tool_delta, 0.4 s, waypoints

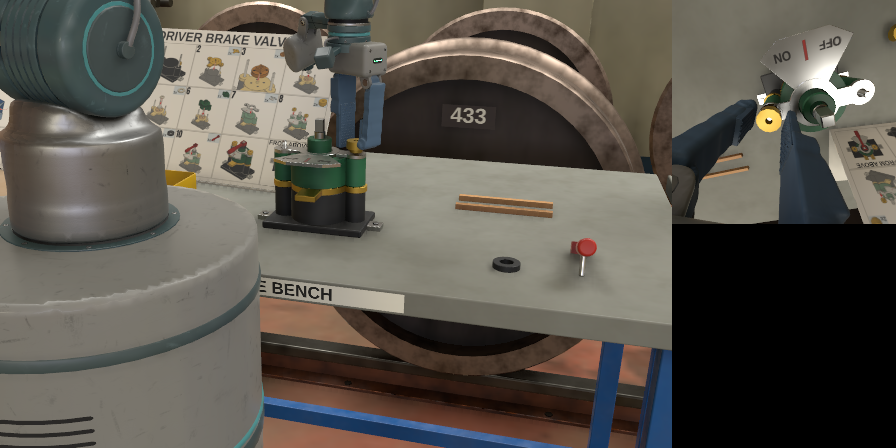R 21 262 1132, 0 100 0, -68 1 73, 35. Camera 1251, 0 33 94, 100 -1 0

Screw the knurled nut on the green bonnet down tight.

R515492500500499388500
